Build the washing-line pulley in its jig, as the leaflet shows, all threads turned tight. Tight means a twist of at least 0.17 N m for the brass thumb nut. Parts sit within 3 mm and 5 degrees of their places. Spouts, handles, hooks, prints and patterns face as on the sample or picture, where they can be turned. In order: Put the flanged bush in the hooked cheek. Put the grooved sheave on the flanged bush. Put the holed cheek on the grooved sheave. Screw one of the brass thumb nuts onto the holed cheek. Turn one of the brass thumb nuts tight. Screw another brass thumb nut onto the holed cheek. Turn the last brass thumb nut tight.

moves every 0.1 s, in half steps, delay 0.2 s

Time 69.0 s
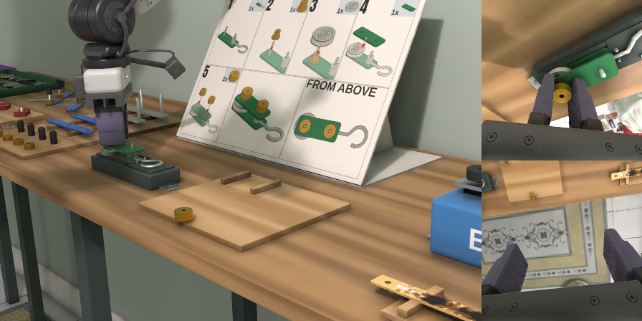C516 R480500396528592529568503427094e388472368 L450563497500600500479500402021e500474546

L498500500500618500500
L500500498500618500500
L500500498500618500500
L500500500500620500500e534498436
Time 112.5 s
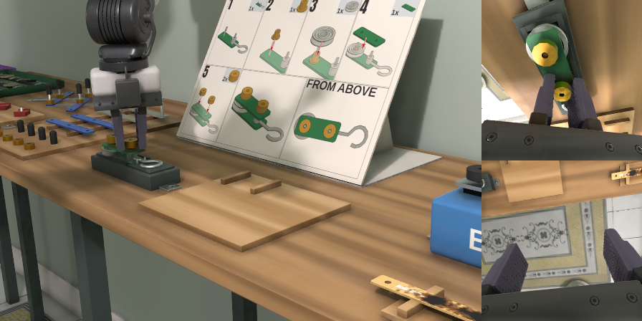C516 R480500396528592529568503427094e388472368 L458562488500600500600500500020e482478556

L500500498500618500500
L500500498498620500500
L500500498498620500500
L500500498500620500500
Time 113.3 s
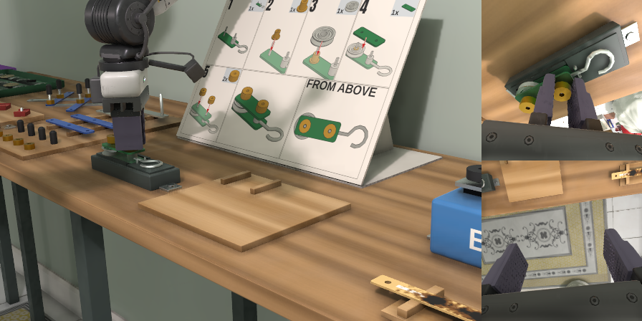C516 R480500396528592529568503427094e388472368 L458563488500600500478500402020e506474539

L500500496500618500500
L500500496500620500500
L500500496500620500500
L500500496500620500500
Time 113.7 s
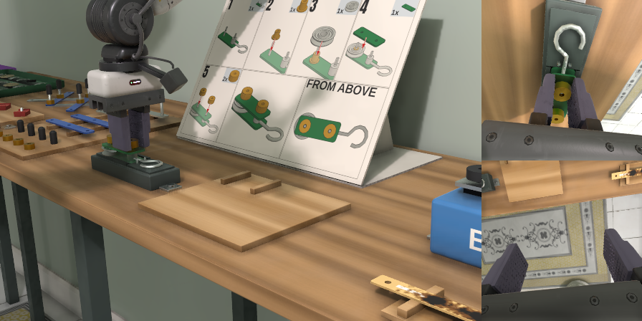C516 R480500396528592529568503427094e388472368 L458563488500600500406500466020e514472528

L500500496500618500500
L498500496500618500500
L498500496500620502500
L498500496500612502510
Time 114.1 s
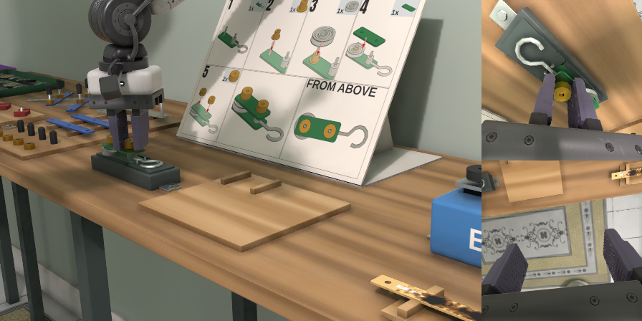C516 R480500396528592529568503427094e388472368 L458563488500600500409500542020e520470514

L498500496500576500508
L498500496500536500500
L498500496500506500500
L498500496500484500500
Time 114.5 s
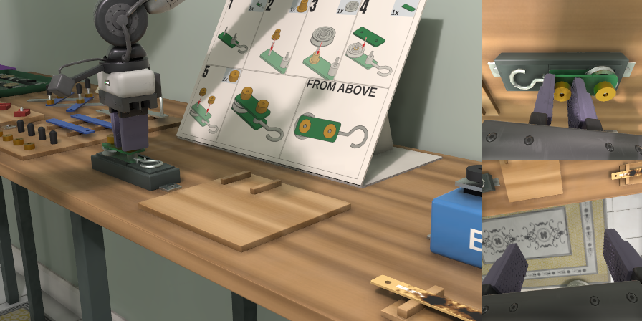C516 R480500396528592529568503427094e388472368 L458563488500600500457500590020e522468503

L498500496498444502500
L498500496498406502500
L500500502500388500500
L500500502500386500500
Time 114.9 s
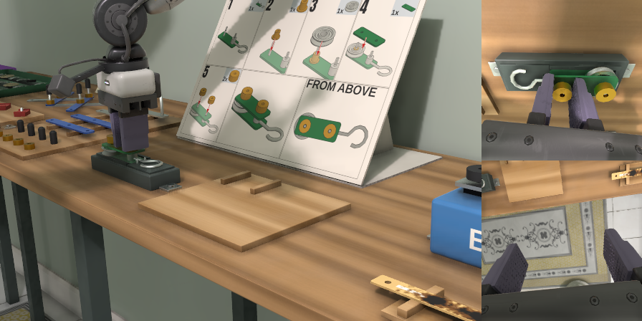C516 R480500395528592529568503427094e388472368 L458563487500600500426500567028e521469510

L500500500500386500500
L500500500500386500500
L500500500500386500500
L500500500500386500500
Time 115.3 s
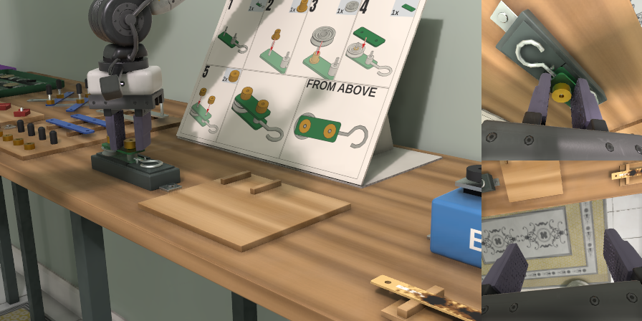C516 R480500396528592529568503427094e388472368 L458563488500600500401500488028e516471525

L500500500500386500500
L500500500498386498500
L500500500500386498500
L500500500500386500500
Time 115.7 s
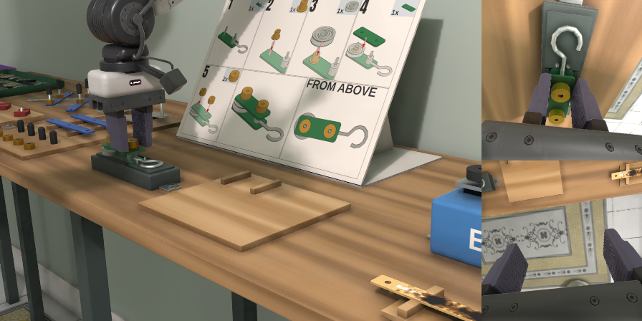C516 R480500396528592529568503427094e388472368 L458563488500600500444500417028e509473536

L500500500498386500500
L498500500498386500500
L498500500500386500500
L500500500500386500500
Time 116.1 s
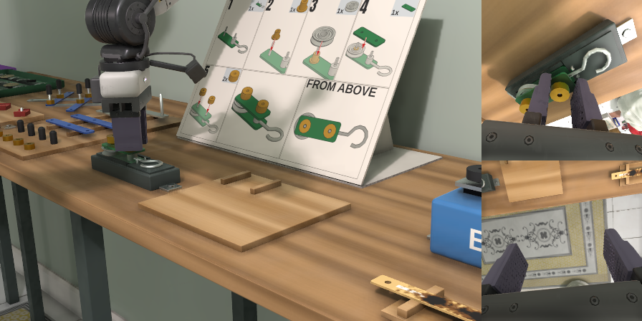C516 R480500396528591529568503427094e388472368 L458563488500600500526500404028e500475545

L500500500500386500500
L500500502500386500500
L498500500500386500500
L498500500500386500500
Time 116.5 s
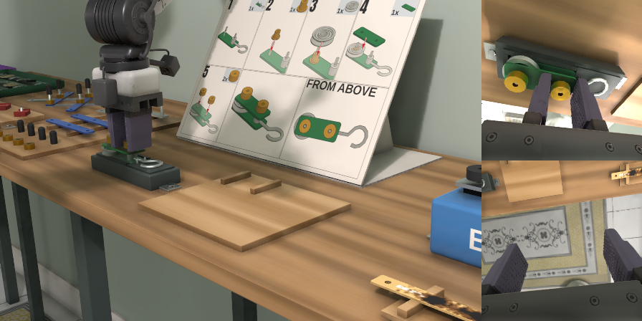C516 R480500396528591529568503427094e388472368 L458562488500600500585500447028e488477553

L500500500500386500500
L500500500500386498485
L500500500500386498500
L498500500500394500500
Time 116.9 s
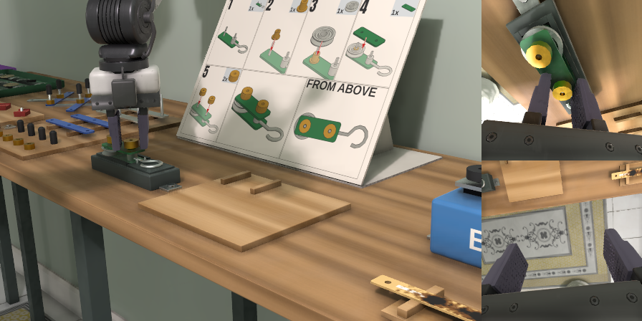C516 R480500396528591529568503427094e388472368 L458562488500600500592500540028e472479559

L500500500500434500500
hold
L500500498500498500500
L500500498500500500492
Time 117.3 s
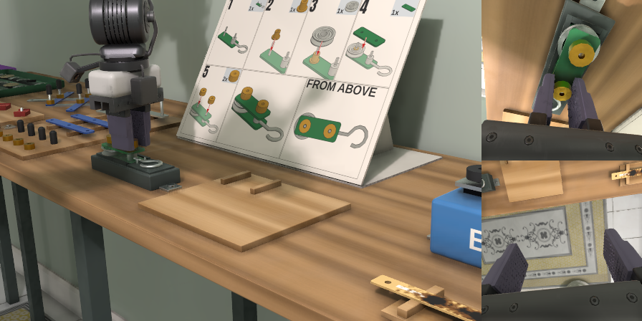C516 R480500396528592529568503427094e388472368 L458562488500600500560500580020e459480561

hold
hold
L500500498500548500500e550496495
L500500498500594500500
L500502498498610500500
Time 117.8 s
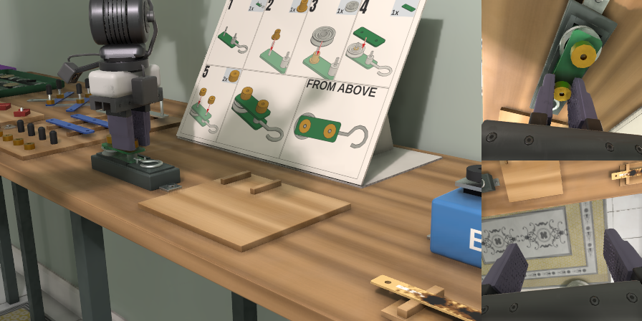C516 R480500396528592529568503427094e388472368 L458562488500600500563500578020e463480561

L500500498498612500500
L500500498500612500500
L500500498500612500500
L500500498500612500500
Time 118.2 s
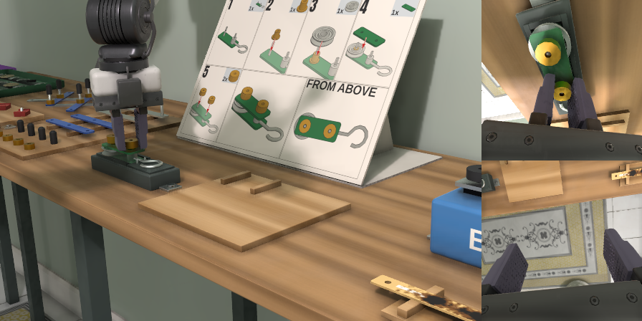C516 R480500396528592529568503427094e388472368 L458563488500600500600500507020e481478556

L500500498500612500500
L500500498500612500500
L500500498500612500500
L500500498500612500500
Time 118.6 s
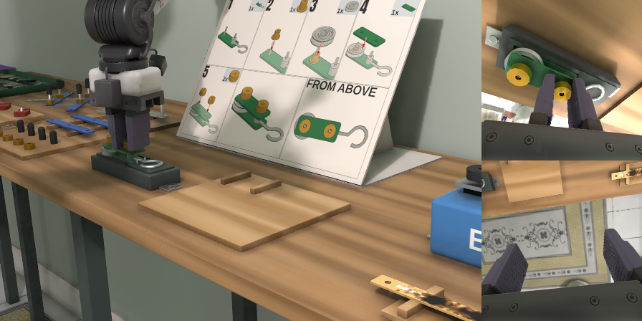C516 R480500396528592529568503427094e388472368 L458563488500600500572500431020e494476549

L500500498500610500500
L500500498500610500500
L500500498498612500500
L500500496498612500500
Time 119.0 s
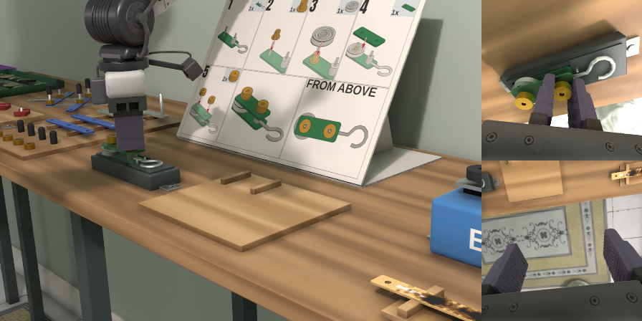C516 R480500396528592529568503427094e388472368 L458563488500600500497500400020e504474541

L500500496500612500500
L500500496500612500500
L500500496500612500500
L500500496498612500500
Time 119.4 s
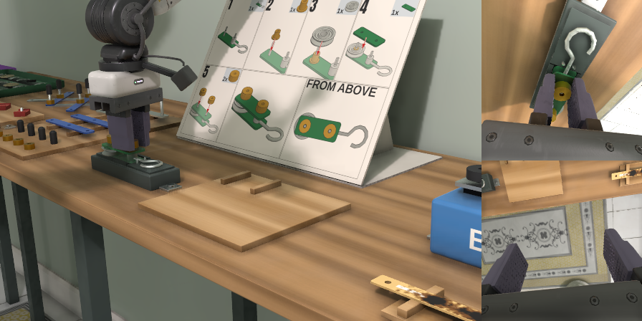C516 R480500396528592529568503427094e388472368 L458563488500600500424500435020e511473532

L500500496498604500500e530490444
L500500496500566500500
L500500498500526500500
hold
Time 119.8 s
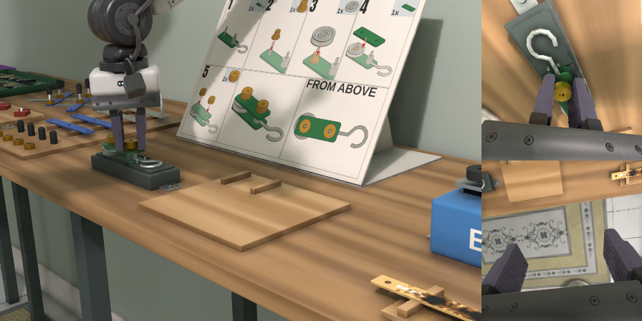C516 R480500395528592529568503427094e388472368 L458563488500600500400500508021e517471522

hold
L500500500500500500510
hold
hold
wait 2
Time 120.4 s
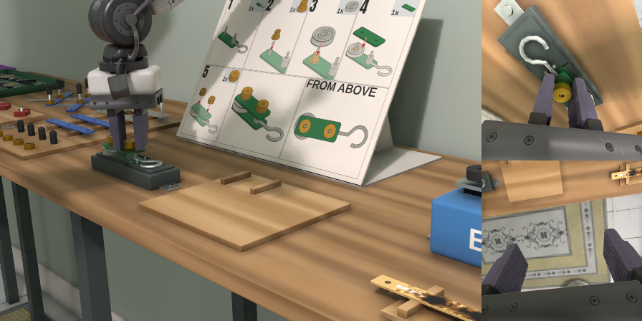C516 R480500396528592529568503427094e388472368 L458563488500600500401500510021e517471521

hold
hold
hold
L500484500
L500468500500500498529
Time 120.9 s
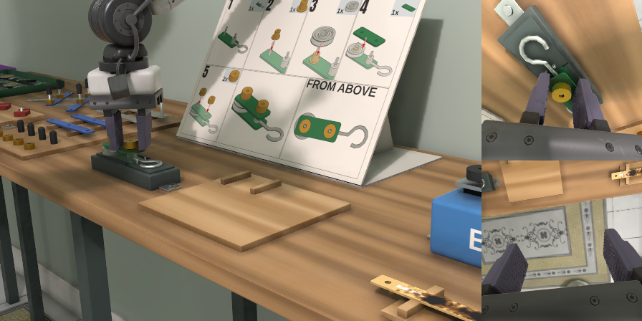C516 R480500396528592529568503427094e388472368 L458563488500600500401500510031e517471521

L502448500497500490500
L498434500491500481500
L490428505490500475500
L481430509488500473500
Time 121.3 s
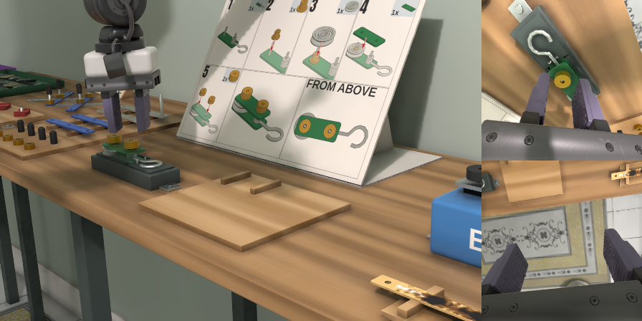C516 R480500396528592529568503427094e388472368 L458550488509599496401510510043e519468524

L473444510490500475500
L469458512491500477500
L473472510493500486500
L479482509497500492500
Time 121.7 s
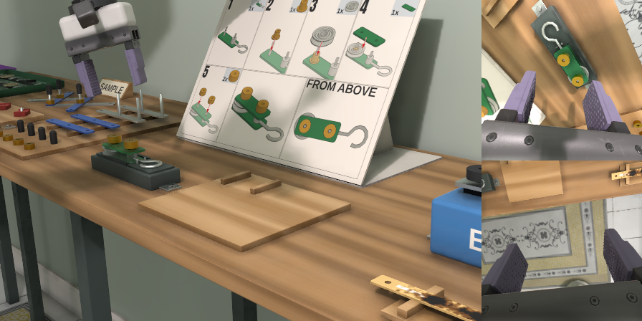C516 R480500396528592529568503427094e388472368 L453540490525596489404526509060e514472526

L492492505
hold
hold
hold
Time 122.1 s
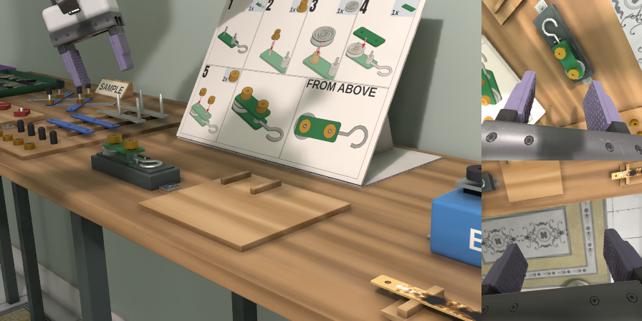C516 R480500396528592529568503427094e388472368 L451537491528595488405529509060e511475526

hold
hold
hold
hold
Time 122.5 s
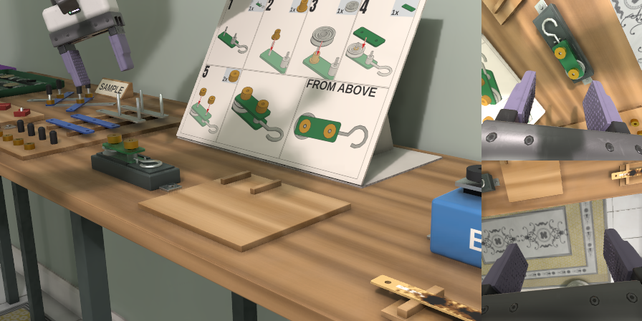C516 R480500396528592529568503427094e388472368 L451537491528595488405529509060e511475526

hold
hold
hold
hold
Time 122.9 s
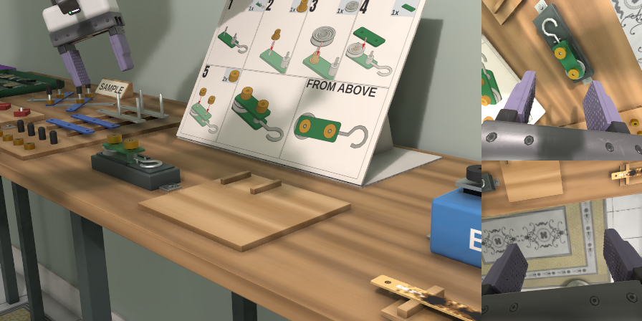C516 R480500396528592529568503427094e388472368 L451537491528595488405529509060e511475526

done
